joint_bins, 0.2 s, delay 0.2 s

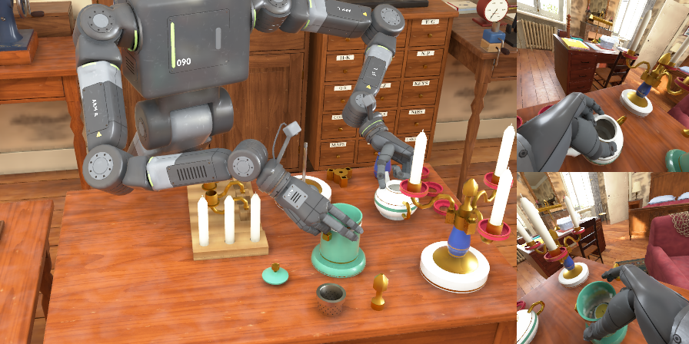R joints 46 14 -49 87 -146 49 -110, 559 89 114, 3 73 -68, 100 -3 1, 96, tips 16 -10 123, 24 103 125, 7 105 125, -10 41 61, -22 40 55. L joints 48 75 -82 121 -8 -51 161, 469 324 76, 62 -49 -61, -62 -79 1, 36, tips 15 -11 125, 15 -81 126, 6 -43 75, -10 -40 66, -21 -39 60. Torso joints 285. Camera 1418 -586 856, -75 42 -51, 49 87 1

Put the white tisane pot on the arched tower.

128 128 128 128 128 128 128 254 127 128 128 128 128 128 128 128 128 128 129 129 128 128 128 128 128 128 128 128 128 128 45 129 114 126 130 145 126 128 128 126 128 128 125 129 128 126 128
